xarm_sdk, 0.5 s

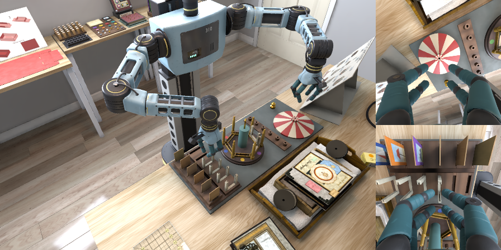R 449 -202 120, 0 0 -100, -100 -6 0, 12, tips 18 -14 131, 19 14 131, -19 14 131, -19 -14 131. L 495 269 188, 0 0 -100, -40 -92 0, 36, tips 19 26 131, 19 -26 131, -19 -26 131, -19 26 131. Base. Camera 932 -556 870, -62 34 -71, 54 84 -7
right.set_servo_cartesian([448.8, -202.0, 119.9, 179.9, 0.0, -86.8])
right.set_gripper_position(90)
right.move_thumb(18.3, -14.1, 130.7)
right.move_index(18.6, 13.9, 130.8)
right.move_middle(-18.6, 13.7, 130.9)
right.move_ring(-18.6, -13.6, 130.7)
left.set_servo_cartesian([495.3, 269.1, 187.8, -180.0, -0.1, -23.3])
left.set_gripper_position(275)
left.move_thumb(18.6, 26.2, 131.0)
left.move_index(18.6, -26.2, 131.2)
left.move_middle(-18.6, -26.4, 130.8)
left.move_ring(-18.6, 25.8, 131.0)
base.move(0.0, 0.0, 0.0)

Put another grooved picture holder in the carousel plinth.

right.set_servo_cartesian([445.9, -209.8, 109.8, 179.9, 0.1, -87.4])
right.set_gripper_position(91)
right.move_index(18.6, 13.4, 130.8)
right.move_middle(-18.6, 13.7, 130.8)
right.move_ring(-18.6, -13.2, 130.6)
left.set_servo_cartesian([495.4, 269.1, 187.5, -180.0, -0.1, -23.3])
left.set_gripper_position(272)
left.move_thumb(18.6, 26.3, 131.0)
left.move_index(18.6, -25.6, 131.1)
left.move_middle(-18.6, -26.5, 130.8)
left.move_ring(-18.6, 25.9, 130.9)
